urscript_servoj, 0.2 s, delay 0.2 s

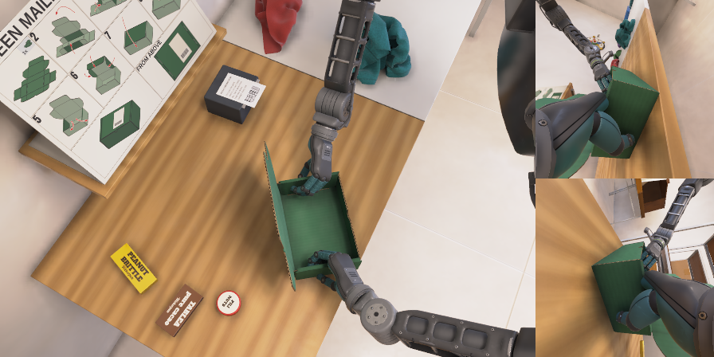R joints 56 20 -123 79 -105 -15 111, 400 58 34, 58 38 -71, -46 88 9, 4, tips 18 41 123, 21 59 124, 5 59 124, -12 59 120. L joints -34 32 -7 96 112 -29 -148, 320 268 27, 63 -3 -77, -20 96 -20, 4, tips 20 -38 123, 22 -57 123, 5 -57 123, -12 -59 120. Torso joints 552. Base. Camera 346 551 1138, 11 -41 -91, -98 -18 -4
servoj([0.9727, 0.3572, -2.1466, 1.3733, -1.8406, -0.2543, 1.9340]) # right
rq_move(245) # right
set_thumb([0.018, 0.041, 0.123]) # right
set_index([0.021, 0.059, 0.124]) # right
set_middle([0.005, 0.059, 0.124]) # right
set_ring([-0.012, 0.059, 0.120]) # right
servoj([-0.6020, 0.5508, -0.1174, 1.6738, 1.9507, -0.5024, -2.5824]) # left
rq_move(244) # left
set_thumb([0.020, -0.038, 0.123]) # left
set_index([0.022, -0.057, 0.123]) # left
set_middle([0.005, -0.057, 0.123]) # left
set_ring([-0.012, -0.059, 0.120]) # left
set_torso([0.552])
set_base([0.000, 0.000, 0.0000])

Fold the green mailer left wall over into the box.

servoj([0.9625, 0.2976, -2.2755, 1.2100, -2.0691, -0.5425, 2.2344]) # right
rq_move(255) # right
set_thumb([0.020, 0.070, 0.108]) # right
set_index([0.020, 0.047, 0.119]) # right
set_middle([0.005, 0.055, 0.122]) # right
set_ring([-0.012, 0.058, 0.120]) # right
servoj([-0.5715, 0.3992, -0.0106, 1.5231, 2.0772, -0.7233, -2.9479]) # left
rq_move(255) # left
set_thumb([0.020, -0.064, 0.110]) # left
set_index([0.021, -0.046, 0.119]) # left
set_middle([0.005, -0.053, 0.121]) # left
set_torso([0.550])
set_base([0.000, 0.000, -0.0002])
